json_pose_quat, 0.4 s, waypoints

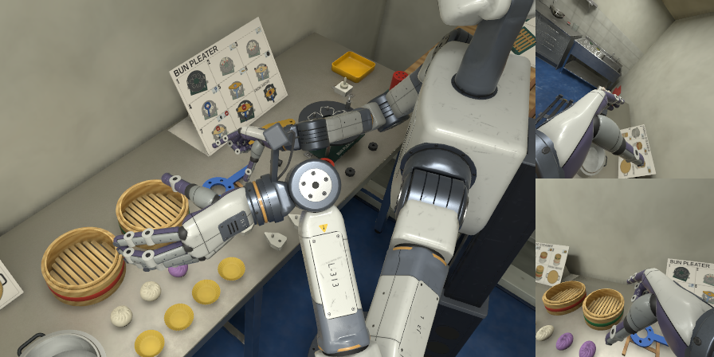R 526 -10 268, 48 48 -74, 87 -36 34, 72, tips 15 -12 123, 15 105 124, 6 44 75, -10 40 66, -21 39 60. L 438 474 667, 98 -4 -22, -3 -100 4, 96, tips 15 12 123, 21 -106 124, 4 -106 125, -13 -107 122, -28 -104 102. Base. Camera 158 839 1220, 20 -64 -74, -94 -35 4
{"right": {"position": [0.526, -0.010, 0.268], "rotation": [0.047, -0.740, -0.565, -0.360], "gripper": 0.072, "thumb": [0.015, -0.012, 0.123], "index": [0.015, 0.105, 0.124], "middle": [0.006, 0.044, 0.075], "ring": [-0.010, 0.040, 0.066], "little": [-0.021, 0.039, 0.060]}, "left": {"position": [0.438, 0.474, 0.667], "rotation": [0.025, 0.781, 0.002, 0.624], "gripper": 0.096, "thumb": [0.015, 0.012, 0.123], "index": [0.021, -0.106, 0.124], "middle": [0.004, -0.106, 0.125], "ring": [-0.013, -0.107, 0.122], "little": [-0.028, -0.104, 0.102]}, "base": [0.000, 0.000, 0.000]}

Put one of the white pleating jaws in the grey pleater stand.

{"right": {"position": [0.487, -0.013, 0.210], "rotation": [0.161, -0.824, -0.464, -0.284], "index": [0.016, 0.106, 0.124]}}
